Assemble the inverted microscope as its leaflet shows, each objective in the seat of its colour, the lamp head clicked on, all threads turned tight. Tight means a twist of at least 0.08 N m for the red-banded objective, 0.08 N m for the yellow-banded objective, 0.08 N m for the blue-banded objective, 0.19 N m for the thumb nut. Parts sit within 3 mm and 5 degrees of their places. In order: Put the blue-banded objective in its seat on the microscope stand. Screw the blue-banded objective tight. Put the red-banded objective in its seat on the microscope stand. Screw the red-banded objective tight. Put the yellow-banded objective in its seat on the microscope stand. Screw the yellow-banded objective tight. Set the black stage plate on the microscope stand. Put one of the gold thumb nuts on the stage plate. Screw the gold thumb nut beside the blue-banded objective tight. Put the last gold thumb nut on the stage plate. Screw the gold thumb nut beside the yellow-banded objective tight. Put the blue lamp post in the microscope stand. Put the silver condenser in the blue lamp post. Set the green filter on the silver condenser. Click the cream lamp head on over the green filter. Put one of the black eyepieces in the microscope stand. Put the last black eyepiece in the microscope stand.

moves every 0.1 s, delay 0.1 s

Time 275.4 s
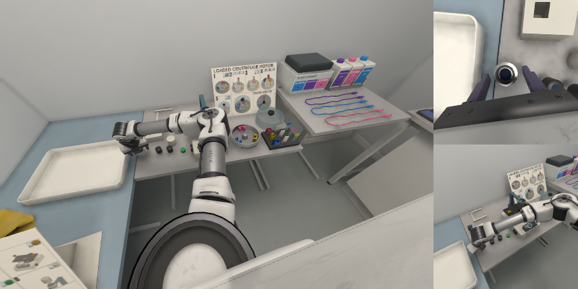C551 R396659373481593531585499553055e494581341 E483550

R500500500500500500460
R500500500500500500490
R500500500500500500490
R500496500500500500490
R501488500
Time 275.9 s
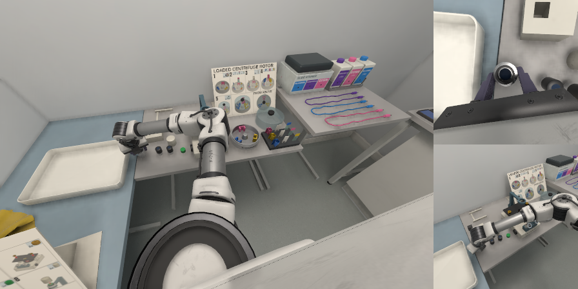C551 R396658373481593531585499553048e494581341 E483550

R507476502500502500500
R516464504499504500500
R524458508500504500500
R531459509500505500500
